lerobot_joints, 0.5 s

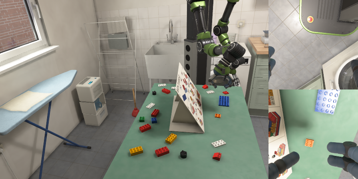R joints 16 20 84 -43 -107 -81, 554 -435 1035, 11 -8 -99, 56 83 -1, 42, tips 0 -30 129, 12 29 131, -12 29 131. L joints 0 -29 79 0 -87 0, 105 219 721, 4 0 -100, -100 0 -4, 126, tips 0 75 145, 12 -74 147, -12 -74 147. Torso joints 802. Base. Camera 1329 -1341 1627, -82 36 -44, 44 89 -11
{"right_j1.pos": 15.7, "right_j2.pos": 20.4, "right_j3.pos": 84.4, "right_j4.pos": -42.6, "right_j5.pos": -107.2, "right_j6.pos": -81.2, "right_grip.pos": 33, "right_thumb_x.pos": 0.0, "right_thumb_y.pos": -29.9, "right_thumb_z.pos": 129.1, "right_index_x.pos": 11.5, "right_index_y.pos": 29.0, "right_index_z.pos": 130.6, "right_middle_x.pos": -11.5, "right_middle_y.pos": 29.0, "right_middle_z.pos": 130.6, "left_j1.pos": -0.1, "left_j2.pos": -29.2, "left_j3.pos": 78.6, "left_j4.pos": 0.2, "left_j5.pos": -87.2, "left_j6.pos": -0.3, "left_grip.pos": 100, "left_thumb_x.pos": 0.0, "left_thumb_y.pos": 75.2, "left_thumb_z.pos": 145.4, "left_index_x.pos": 11.5, "left_index_y.pos": -74.0, "left_index_z.pos": 146.6, "left_middle_x.pos": -11.5, "left_middle_y.pos": -74.0, "left_middle_z.pos": 146.6, "t1.pos": 802.2, "forward.pos": 0.0, "left.pos": 0.0, "turn_left.pos": 0.0}

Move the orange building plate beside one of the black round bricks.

{"right_j1.pos": 19.8, "right_j2.pos": 21.9, "right_j3.pos": 69.5, "right_j4.pos": -37.3, "right_j5.pos": -67.4, "right_j6.pos": -116.4, "right_grip.pos": 33, "right_thumb_x.pos": 0.0, "right_thumb_y.pos": -29.9, "right_thumb_z.pos": 129.1, "right_index_x.pos": 11.5, "right_index_y.pos": 29.0, "right_index_z.pos": 130.5, "right_middle_x.pos": -11.5, "right_middle_y.pos": 29.1, "right_middle_z.pos": 130.5, "left_j1.pos": -0.3, "left_j2.pos": -29.2, "left_j3.pos": 78.6, "left_j4.pos": 0.2, "left_j5.pos": -87.2, "left_j6.pos": -0.1, "left_grip.pos": 100, "left_thumb_x.pos": 0.0, "left_thumb_y.pos": 75.2, "left_thumb_z.pos": 145.4, "left_index_x.pos": 11.5, "left_index_y.pos": -74.1, "left_index_z.pos": 146.5, "left_middle_x.pos": -11.5, "left_middle_y.pos": -74.1, "left_middle_z.pos": 146.5, "t1.pos": 802.2, "forward.pos": 0.2, "left.pos": 0.0, "turn_left.pos": 0.0}
